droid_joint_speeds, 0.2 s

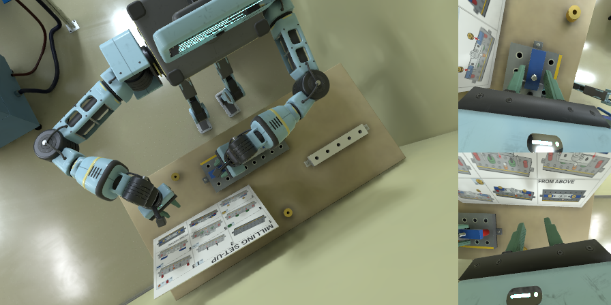R joints 117 79 -80 117 -95 78 25, 494 -389 133, 40 9 -91, 23 -97 0, 39. L joints 108 -1 -81 84 -96 72 -6, 456 -173 72, 1 -43 -90, -100 0 -1, 39. Torso joints 412. Base. Camera 558 -179 1199, -12 6 -99, 52 86 -2

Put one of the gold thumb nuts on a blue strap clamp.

[-0.03, 0.01, 0.02, -0.01, 0.18, 0.05, -0.38, 0.55, 0.24, 0.03, 0.20, 0.04, 0.19, 0.22, 0.08, 0.65, 0.000, 0.000, 0.000, 0.00]
